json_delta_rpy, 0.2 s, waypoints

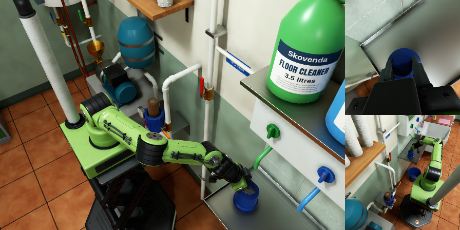R 375 -488 335, 50 -25 -83, -45 -89 0, 39. Camera -140 -805 1371, 35 57 -74, 83 -56 -5

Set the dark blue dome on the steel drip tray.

{"arm": {"position": {"x": 0.4, "y": -0.2, "z": -4.7}, "grip": 0.31}}
